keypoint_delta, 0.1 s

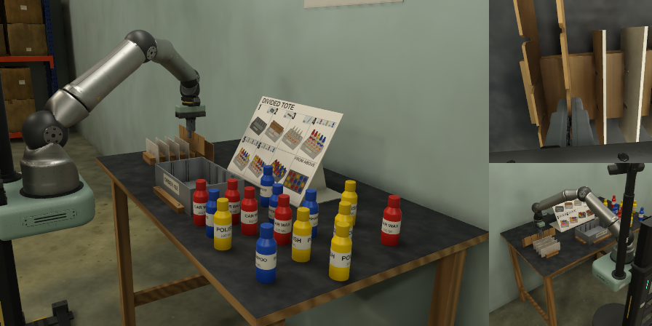R -209 388 1700, 0 100 0, -88 0 -48, 2. Base. Camera 482, 0 28 96, 100 -1 0

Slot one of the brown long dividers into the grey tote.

R506464473496500497504500501
